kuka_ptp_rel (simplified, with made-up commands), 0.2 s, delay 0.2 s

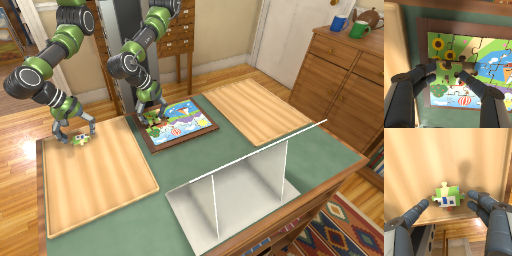R joints 34 0 86 35 -105 64, 385 -365 38, 0 -1 -100, -9 -100 1, 74, tips 0 -46 146, 12 45 146, -12 45 146. L joints -48 25 53 -27 -106 -42, 425 -99 45, 4 -1 -100, 0 100 -1, 41, tips 0 29 145, 12 -29 146, -12 -29 146. Torso joints 759. Base. Camera 1061 -284 585, -64 36 -68, 48 88 2

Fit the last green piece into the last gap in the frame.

R: GRIP(73.9)
L: PTP_REL {A1 -0.08, A2 0.76, A3 -1.43, A4 0.09, A5 0.37, A6 0.24}
L: GRIP(26.4)
